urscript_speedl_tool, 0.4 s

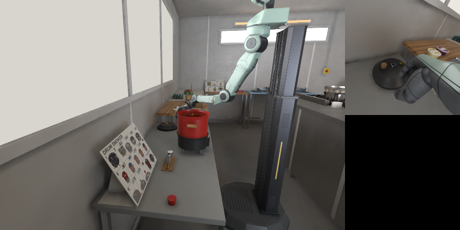R 68 476 1689, -32 93 -19, -52 -1 86, 41, tips 20 26 149, 31 86 150, 8 87 150, -13 48 80. Base. Camera 597, 0 25 97, 100 0 0

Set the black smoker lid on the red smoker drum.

speedl(in_tool([0.000, 0.000, 0.000, 0.00, 0.00, 0.00]), a=5)
rq_move(164)
set_thumb([0.000, 0.000, 0.000])
set_index([0.000, 0.000, 0.000])
set_middle([0.000, 0.000, 0.000])
set_ring([0.000, 0.000, 0.000])
set_base([0.218, 0.000, -0.003])
